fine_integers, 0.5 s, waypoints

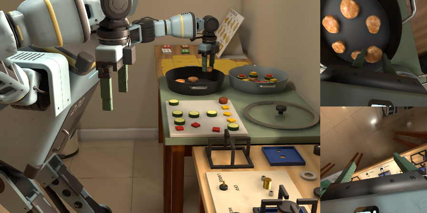R 339 -366 311, 0 0 -100, 0 100 0, 110. L 465 692 83, 0 0 -100, 51 86 -1, 45. Base. Camera 606 -1213 629, -18 91 -36, 98 19 0
33861,-36562,31064,-3,31407,4,11000,46469,69204,8252,-8261,-30289,76,4514,0,0,0

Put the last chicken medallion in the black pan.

33869,-36547,31052,-3,31412,9,11000,46591,69260,3643,-8251,-30294,44,4327,-24,-3,2
